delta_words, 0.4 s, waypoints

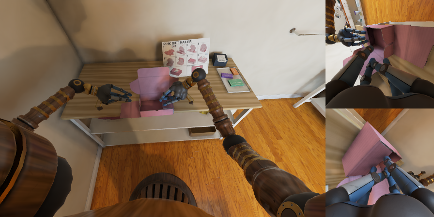R 26 706 558, -64 76 -6, -76 -64 -7, 0, tips 0 29 160, 24 5 188, -1 36 190, -32 4 189. L -247 668 541, 84 53 9, -35 67 -66, 0, tips 0 -25 163, 34 -5 190, -1 -35 190, -33 -3 190. Base. Head 8 55. Camera 1608, 0 82 57, 100 0 0

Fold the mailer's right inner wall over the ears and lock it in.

R down 1 tipaway 0t500501500i508500501m500497499r500499500 L left 5 down 13 away 2 tipnear 1 tipleft 10t500496496i498500499m500503499r501500499 B500500500 E501500
